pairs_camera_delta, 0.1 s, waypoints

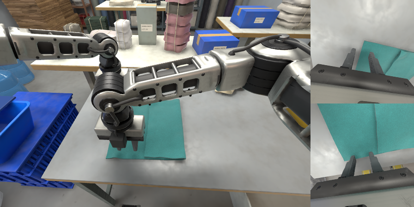R -83 127 399, 0 70 71, 100 3 -2, 37. L -146 -25 546, 2 70 71, 100 -1 -2, 37. Base. Head 3 46. Camera 1163, 0 -70 -72

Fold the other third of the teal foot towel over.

R: position x=-42 y=+9 z=+2 rotation rx=+0.5 ry=-0.7 rz=+0.0 | L: position x=+21 y=-2 z=+13 rotation rx=+0.5 ry=+0.7 rz=+0.7 | base forward=+0 left=+0 turn_left=+0.0 | head pan=-0.1 tilt=+0.0
